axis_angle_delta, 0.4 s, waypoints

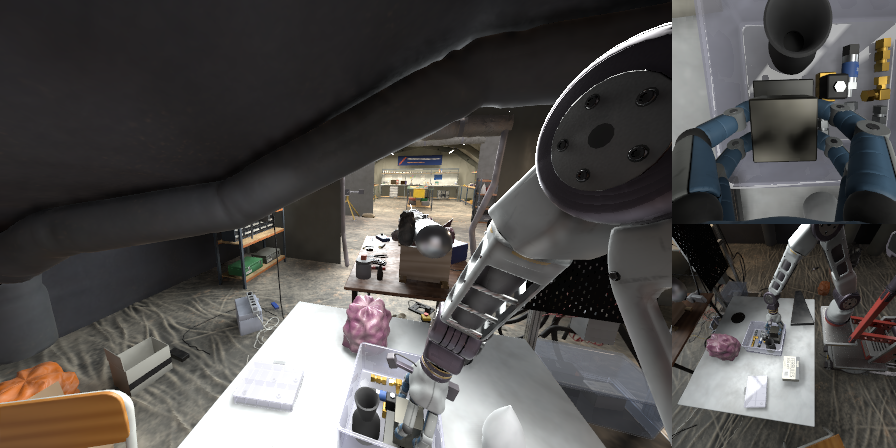R 749 150 815, 3 26 -97, 100 -9 1, 53, tips 19 -35 146, 18 35 146, -18 35 146, -18 -35 146. Base. Camera 331 212 1336, 95 23 -21, 24 -97 0

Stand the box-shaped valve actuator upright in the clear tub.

position: 0.0 0.0 -0.4; rotation: -0.51 0.86 -0.10 0.1; gripper: 5.5; thumb: 0.0 -0.1 0.0; index: 0.0 0.1 0.1; middle: 0.0 0.1 0.1; ring: 0.0 0.0 0.1
base: 0.0 0.0 0.0
